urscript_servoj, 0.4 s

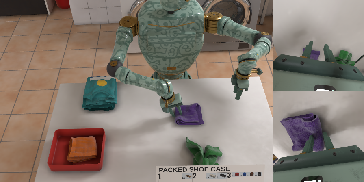R joints 94 17 -87 84 -116 85 39, 553 10 22, 0 32 -95, 2 -95 -32, 32. L joints 108 50 -78 86 141 -128 -6, 571 305 174, 0 -9 -100, 100 2 0, 37. Torso joints 208. Base. Camera 1807 -70 1455, -71 -7 -71, -2 100 -8
servoj([1.6447, 0.3051, -1.5264, 1.4602, -2.0294, 1.4856, 0.6754]) # right
rq_move(181) # right
servoj([1.8824, 0.8813, -1.3531, 1.5017, 2.4628, -2.2273, -0.1127]) # left
rq_move(170) # left
set_torso([0.208])
set_base([0.000, 0.000, 0.0000])

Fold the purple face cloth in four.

servoj([1.6414, 0.2910, -1.5264, 1.4483, -2.0338, 1.4820, 0.6877]) # right
rq_move(209) # right
servoj([1.8822, 0.8808, -1.3530, 1.5006, 2.4629, -2.2275, -0.1132]) # left
set_base([0.000, 0.000, -0.0001])
